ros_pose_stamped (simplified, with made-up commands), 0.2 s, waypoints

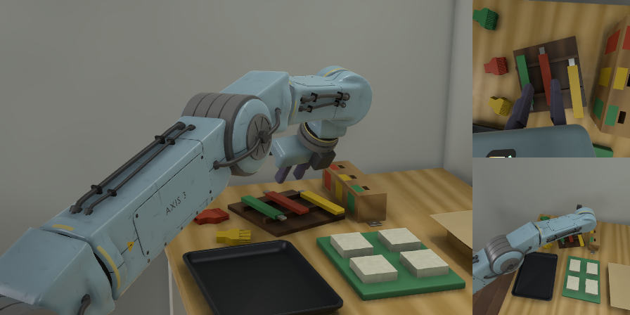R 830 -38 80, 33 46 -82, 81 -58 -1, 29. Camera -421 -431 528, 88 36 -31, 37 -93 -1
pose: {position: {x: 0.8297, y: -0.0381, z: 0.0803}, orientation: {x: -0.850, y: -0.435, z: -0.263, w: 0.138}}
gripper: {position: 0.0286}

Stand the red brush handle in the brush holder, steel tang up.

pose: {position: {x: 0.8286, y: -0.0389, z: 0.0693}, orientation: {x: -0.850, y: -0.435, z: -0.263, w: 0.138}}
